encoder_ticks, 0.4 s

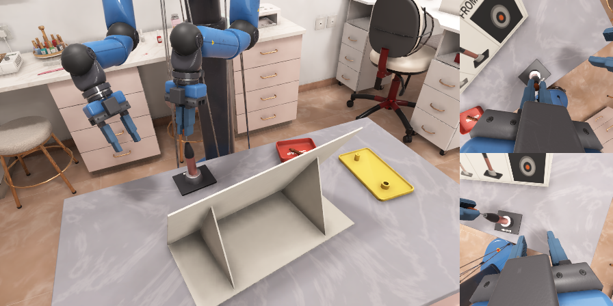R joints -9 14 92 21 -86 -46, 571 -59 179, 27 40 -88, 84 -55 0, 44. L joints -17 6 106 0 -95 -1, 513 82 184, 29 -9 -95, -31 -95 0, 11. Torso joints 803. Base. Camera 1146 339 630, -76 -17 -62, -16 98 -7
1949,2203,3098,2287,1071,1527,44,1853,2121,3253,2049,971,2037,11,803,0,0,2048

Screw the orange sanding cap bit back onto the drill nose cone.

1949,2203,3099,2287,1071,1528,44,1850,2118,3245,2046,982,2046,0,803,0,0,2048
